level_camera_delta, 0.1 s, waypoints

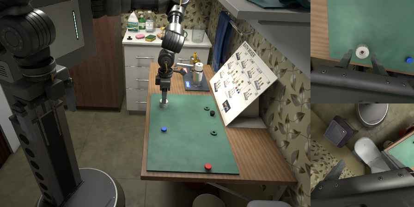R -229 351 416, 0 100 0, 44 0 90, 110. L 65 619 930, 0 100 0, -2 0 -100, 57. Base. Camera 1561, 2 58 82, 100 -4 0

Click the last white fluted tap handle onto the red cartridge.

R500500500 L501513500500502500500 B500500501
